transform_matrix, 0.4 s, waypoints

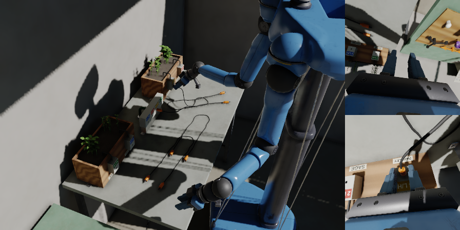R 529 -492 85, 61 -17 -78, 27 96 0, 30. L 412 437 168, 70 -10 -71, 14 99 0, 30. Base. Camera 358 1228 1350, 9 -75 -66, -99 -12 1
right matrix: -0.748 0.271 0.606 0.529 0.208 0.962 -0.174 -0.492 -0.630 -0.004 -0.776 0.085; gripper: 0.030
left matrix: -0.702 0.139 0.699 0.412 0.099 0.990 -0.097 0.437 -0.706 0.001 -0.709 0.168; gripper: 0.030
base: 0.000 0.000 0.000

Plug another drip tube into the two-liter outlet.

right matrix: -0.685 0.458 0.567 0.481 0.349 0.889 -0.296 -0.489 -0.640 -0.005 -0.769 0.119
